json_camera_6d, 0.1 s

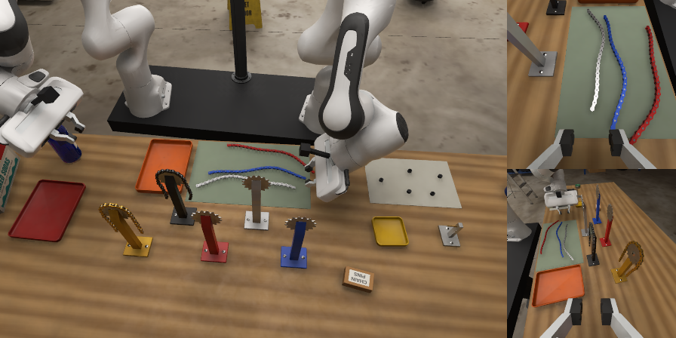R -414 -84 773, 80 51 31, -28 78 -55, 20. L 158 18 945, -65 41 64, 7 -81 59, 38. Camera 857, -2 -58 -81
{"right": {"position": [-0.414, -0.084, 0.773], "rotation": [0.529, -0.354, -0.771, -0.284, 0.782, -0.554], "gripper": 0.020}, "left": {"position": [0.158, 0.018, 0.945], "rotation": [-0.756, -0.429, -0.494, 0.073, -0.806, 0.588], "gripper": 0.038}}

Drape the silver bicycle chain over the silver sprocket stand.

{"right": {"position": [-0.414, -0.087, 0.773], "rotation": [0.532, -0.355, -0.769, -0.279, 0.784, -0.554], "gripper": 0.020}, "left": {"position": [0.144, 0.019, 0.952], "rotation": [-0.719, -0.451, -0.529, 0.078, -0.809, 0.583], "gripper": 0.035}}
